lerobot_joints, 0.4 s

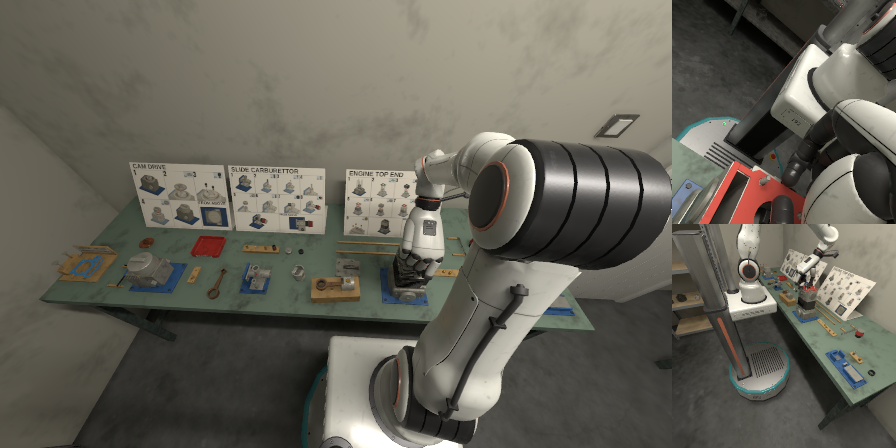R joints 9 12 115 -36 107 139, 393 -74 1020, 3 4 -100, -100 3 -3, 1, tips 25 52 154, 25 86 156, 9 63 92, -14 60 82, -31 58 74. Torso joints 571. Base. Head 3 49. Camera 19 160 1634, 65 3 -76, 5 -100 0
{"j1.pos": 8.5, "j2.pos": 11.6, "j3.pos": 115.1, "j4.pos": -36.0, "j5.pos": 107.2, "j6.pos": 139.1, "grip.pos": 1, "thumb_x.pos": 24.7, "thumb_y.pos": 51.8, "thumb_z.pos": 153.8, "index_x.pos": 25.3, "index_y.pos": 85.7, "index_z.pos": 155.9, "middle_x.pos": 9.0, "middle_y.pos": 63.3, "middle_z.pos": 91.6, "ring_x.pos": -14.2, "ring_y.pos": 60.0, "ring_z.pos": 81.5, "little_x.pos": -30.7, "little_y.pos": 58.2, "little_z.pos": 73.8, "t1.pos": 571.0, "forward.pos": 0.0, "left.pos": 0.0, "turn_left.pos": 0.0, "pan.pos": 3.0, "tilt.pos": 49.4}

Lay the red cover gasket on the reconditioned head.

{"j1.pos": 8.5, "j2.pos": 11.6, "j3.pos": 115.1, "j4.pos": -36.0, "j5.pos": 107.2, "j6.pos": 139.1, "grip.pos": 4, "thumb_x.pos": 24.7, "thumb_y.pos": 49.3, "thumb_z.pos": 153.9, "index_x.pos": 25.3, "index_y.pos": 88.9, "index_z.pos": 155.9, "middle_x.pos": 8.9, "middle_y.pos": 62.9, "middle_z.pos": 91.9, "ring_x.pos": -14.5, "ring_y.pos": 59.5, "ring_z.pos": 81.7, "little_x.pos": -29.9, "little_y.pos": 58.1, "little_z.pos": 74.5, "t1.pos": 571.0, "forward.pos": -0.1, "left.pos": -0.1, "turn_left.pos": 0.0, "pan.pos": 3.0, "tilt.pos": 49.4}
